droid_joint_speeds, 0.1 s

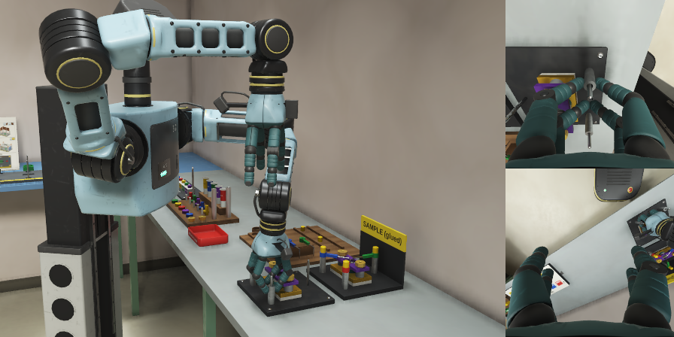R joints -10 132 31 109 -45 90 125, 389 -272 381, 0 0 -100, 0 100 0, 112, tips 19 -66 131, 19 66 131, -19 66 131, -19 -66 131. L joints 90 10 -111 99 -89 73 -60, 362 -9 53, -7 7 -99, -85 -53 2, 11, tips 19 13 131, 19 -14 132, -19 -7 129, -19 7 129. Torso joints 664. Base. Camera 509 -1156 566, -16 97 -20, 99 16 1

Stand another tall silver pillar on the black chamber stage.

[0.00, 0.00, 0.00, 0.00, 0.00, 0.00, 0.00, 0.00, 0.000, 0.000, 0.000, 0.000, 0.000, 0.000, 0.000, 0.000, 0.000, 0.000, 0.000, 0.000, 0.00, 0.00, 0.00, 0.00, 0.00, 0.00, 0.00, 0.87, 0.000, 0.010, 0.000, 0.000, -0.012, 0.001, 0.000, -0.010, 0.000, 0.000, 0.033, 0.007, 0.000, 0.000, 0.000, 0.00]
